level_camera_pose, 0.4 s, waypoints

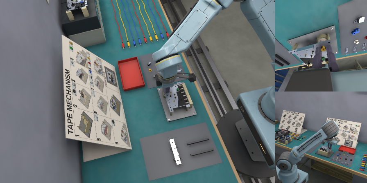R 38 724 439, 1 100 0, -12 0 99, 14. Camera 791, -10 85 51, 99 12 0
R509681360501600500488500599014

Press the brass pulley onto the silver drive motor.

R509680360500600500487500599026
